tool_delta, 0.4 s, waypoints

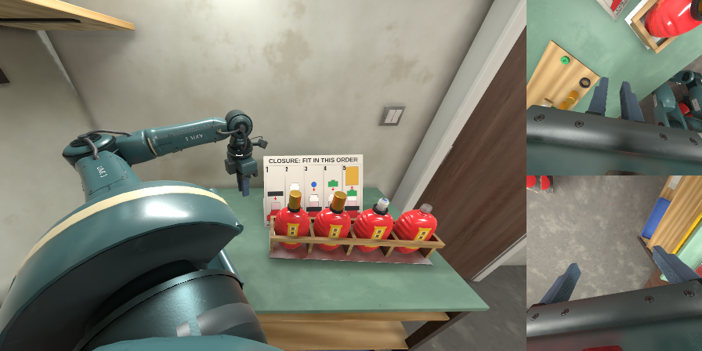R 455 244 -142, 0 100 0, -56 0 83, 110. L -62 337 445, 0 100 0, 51 0 -86, 19. Base. Head 56 32. Camera 587, 0 54 84, 100 0 0

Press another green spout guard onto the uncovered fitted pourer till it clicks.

R500500500 L420444533500500471500 B500500500
